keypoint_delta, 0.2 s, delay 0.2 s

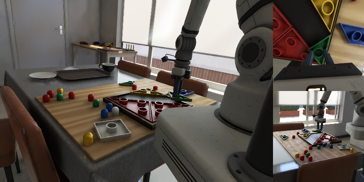R 211 246 761, 0 100 0, 52 0 85, 36. Camera 321, 3 32 95, 100 -9 0

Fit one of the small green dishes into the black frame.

R500506500506499510494499491
